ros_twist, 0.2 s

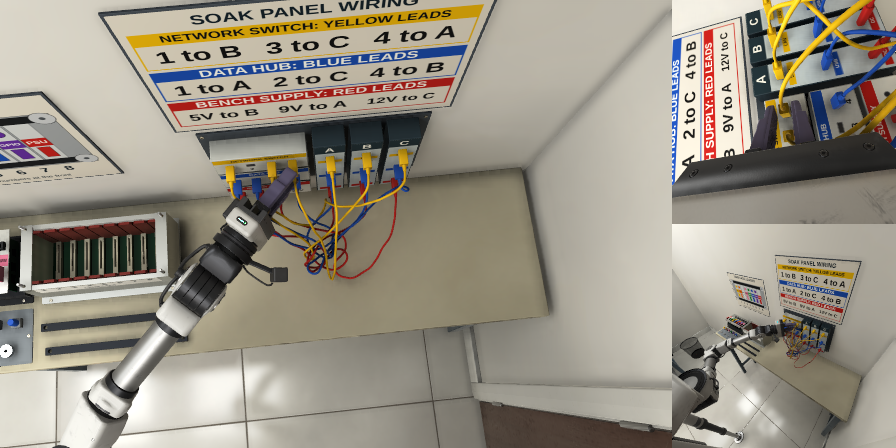R 813 -170 265, 63 -78 0, -1 -1 -100, 20. Base. Camera 492 -165 1189, 24 -6 -97, -25 -97 0

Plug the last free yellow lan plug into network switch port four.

twist: {linear: {x: 0.000, y: 0.000, z: 0.000}, angular: {x: 0.00, y: 0.00, z: 0.00}}
gripper: {position: 0.027}
cmd_vel: {linear: {x: 0.000, y: 0.000}, angular: {z: 0.00}}
